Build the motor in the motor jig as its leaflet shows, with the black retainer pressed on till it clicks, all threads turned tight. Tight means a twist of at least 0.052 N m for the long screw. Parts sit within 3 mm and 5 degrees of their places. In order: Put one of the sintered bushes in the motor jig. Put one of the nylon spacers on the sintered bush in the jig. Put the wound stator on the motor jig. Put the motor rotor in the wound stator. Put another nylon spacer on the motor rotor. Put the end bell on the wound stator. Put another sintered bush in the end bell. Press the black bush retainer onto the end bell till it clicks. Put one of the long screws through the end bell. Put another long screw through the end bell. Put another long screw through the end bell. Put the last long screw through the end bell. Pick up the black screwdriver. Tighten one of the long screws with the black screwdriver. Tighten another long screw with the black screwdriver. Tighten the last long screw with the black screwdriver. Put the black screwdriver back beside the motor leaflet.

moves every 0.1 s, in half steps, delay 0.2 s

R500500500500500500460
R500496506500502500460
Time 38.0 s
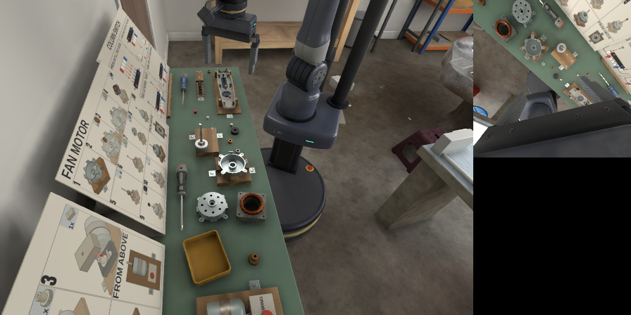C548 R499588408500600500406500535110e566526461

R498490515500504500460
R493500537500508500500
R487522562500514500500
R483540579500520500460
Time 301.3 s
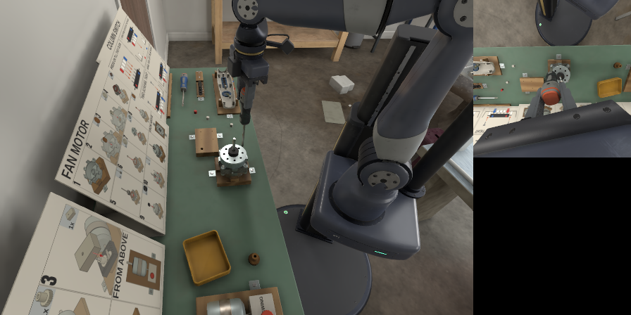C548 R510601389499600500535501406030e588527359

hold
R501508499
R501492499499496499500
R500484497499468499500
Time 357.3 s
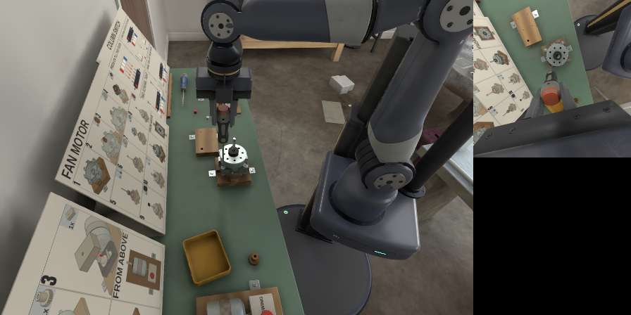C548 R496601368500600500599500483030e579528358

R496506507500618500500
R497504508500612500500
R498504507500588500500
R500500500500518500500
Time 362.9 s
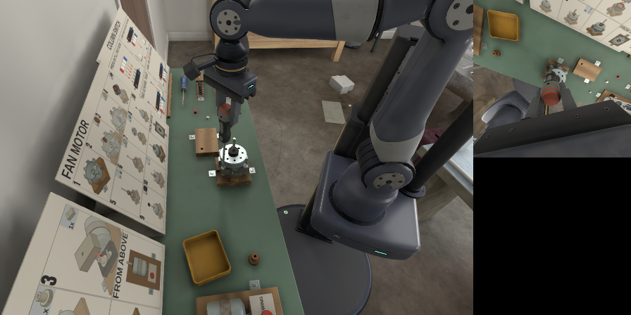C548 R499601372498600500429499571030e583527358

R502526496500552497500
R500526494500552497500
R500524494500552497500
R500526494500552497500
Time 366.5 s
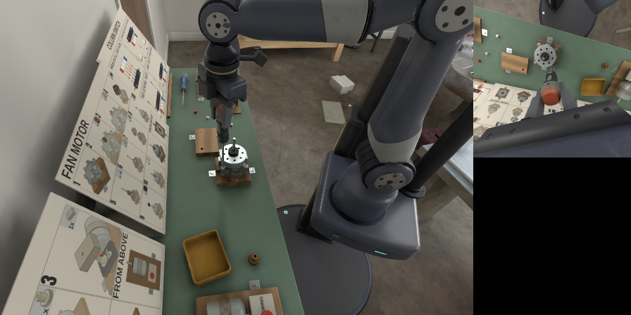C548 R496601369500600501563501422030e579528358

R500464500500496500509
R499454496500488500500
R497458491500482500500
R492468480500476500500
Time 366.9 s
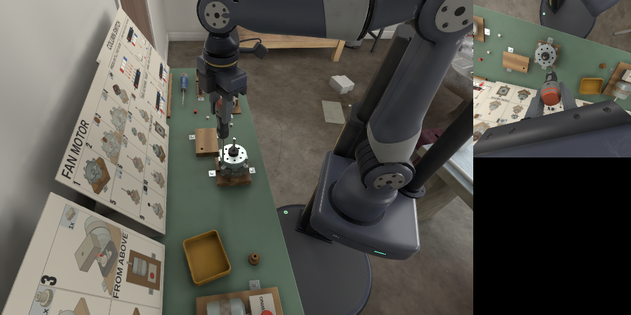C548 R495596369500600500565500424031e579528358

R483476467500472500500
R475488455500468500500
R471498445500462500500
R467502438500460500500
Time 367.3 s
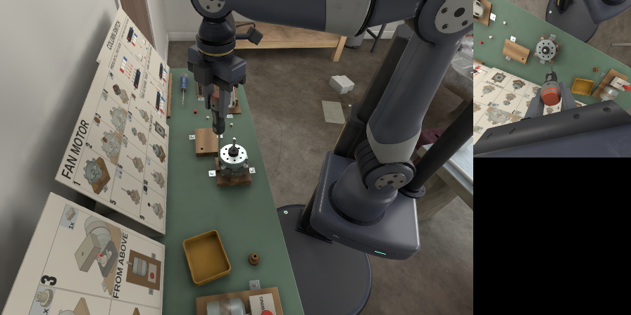C548 R493590364500600501578500438031e578528358

R463500434499460501500
R463500436496460501500
R464506441491460503500
R465520451484460504500
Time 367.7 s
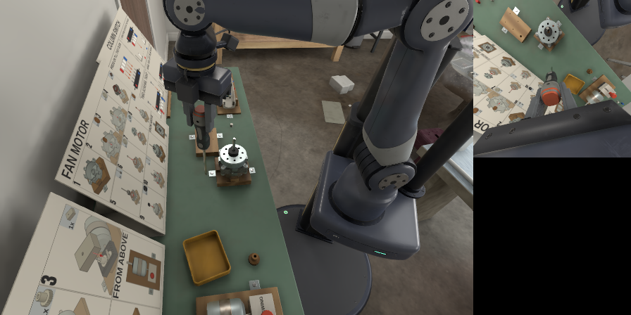C548 R484590348500600500595500468031e569531354

R466534463480462502500
R465550478476466503500
R468562489474470502500
R473570503473474500500
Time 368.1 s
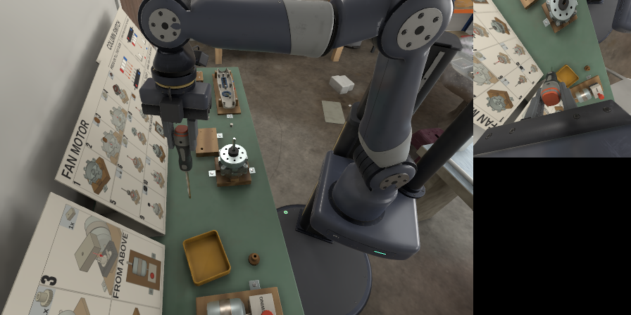C548 R477596340500599488600500494031e563533353

R477576513472480499500
R484572523473488498500
R491564525479494498500
R496548523485496498500
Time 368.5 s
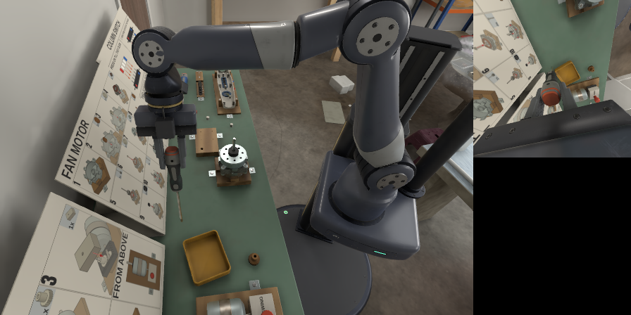C548 R471612341504595468599500512031e553538357

R499532517492498500500
R499522520
R500520530503500500500
R499524537506500500500
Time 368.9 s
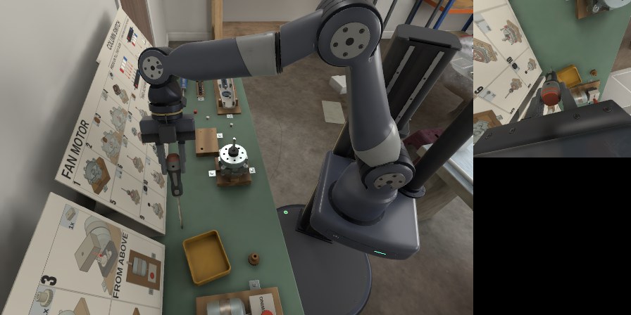C548 R470622346506591459599500515031e547541361

R496528542510500502500
R494536549515500502500
R494544552521500502500
R494554555527500505500
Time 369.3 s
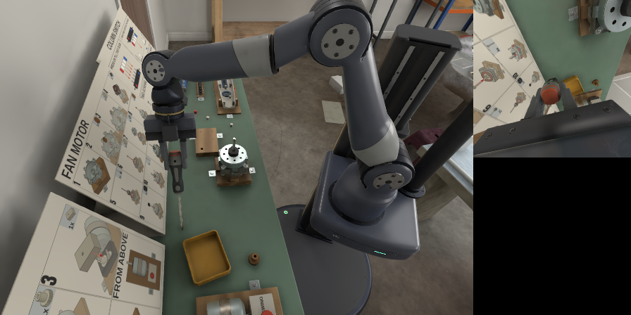C548 R469627355505593464599500515031e545543364

R494562558530500505500
R494568552531502504500
R494572544530502505500
R496564531524500505500
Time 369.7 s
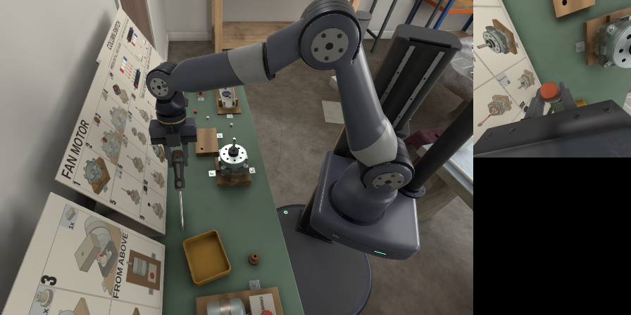C548 R467640367503598482599500515031e542545365

R498556521515500502500
R498550513510500502500
R501546510507500502500
R501534507
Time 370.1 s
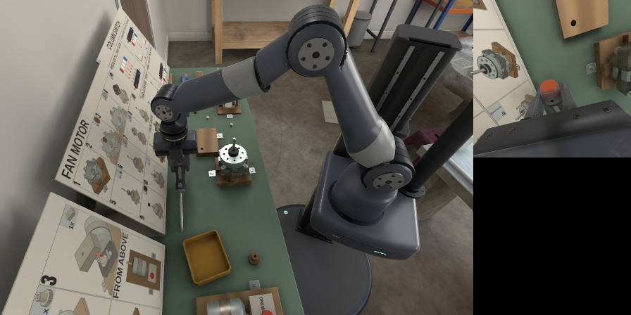C548 R466656374500600498599500514031e536550365

R500522503503500500500
R500510500
hold
hold
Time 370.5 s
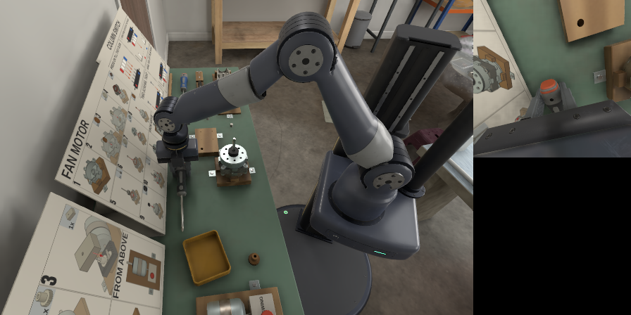C548 R466661375500600500599500514031e534552365

R503498500500500500513
hold
hold
hold
R501496499
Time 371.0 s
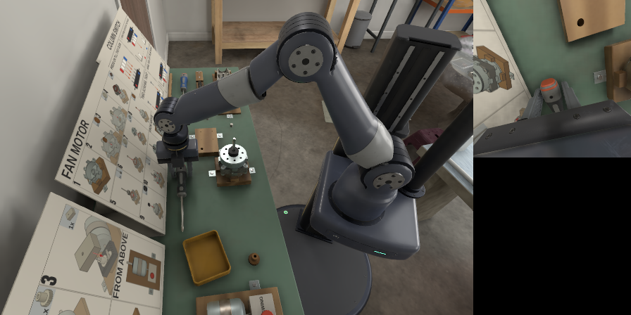C548 R466661375500600500599500514044e534552365

R501484499
R501464499
R500440500
R500422500
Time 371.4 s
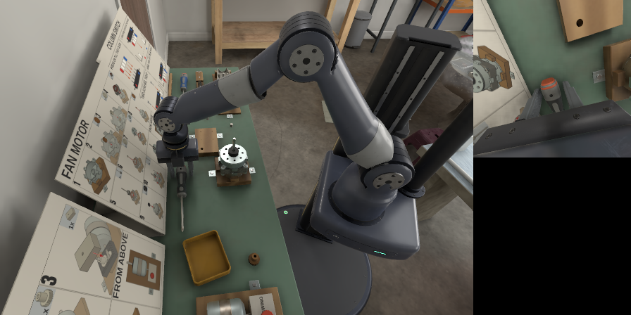C548 R466659375500600500599500514044e536551365

R503414500
R503418500
R501432499
R501454499
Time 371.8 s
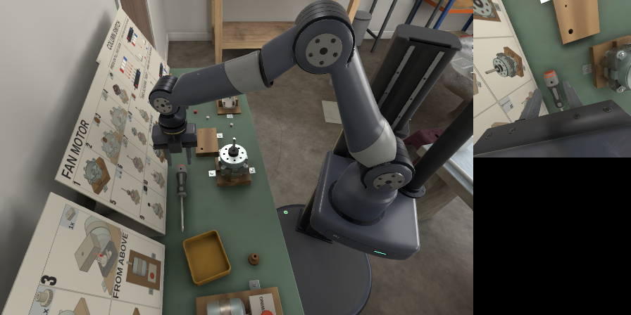C548 R466642375500600500599500514044e542545364

R501478499
hold
hold
hold
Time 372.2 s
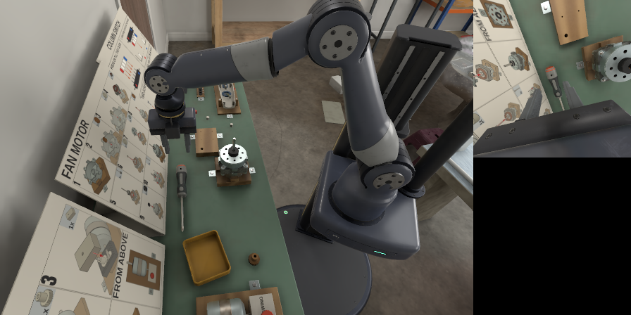C548 R466634375500600500599500514044e544543363

hold
hold
hold
hold
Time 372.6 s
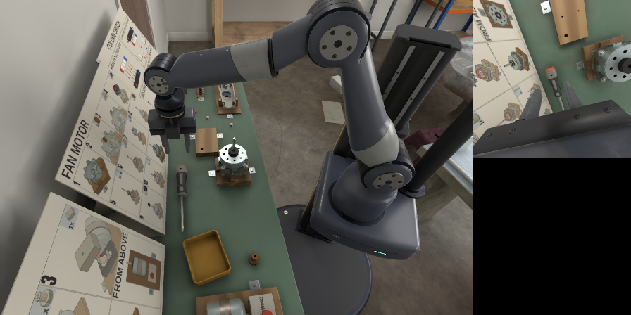C548 R466634375500600500599500514044e544543363

hold
hold
hold
hold
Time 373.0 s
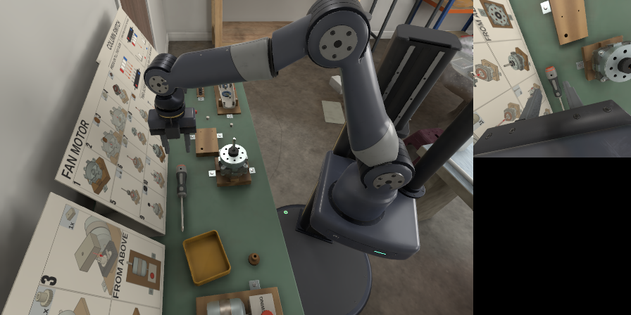C548 R466634375500600500599500514044e544543363

done
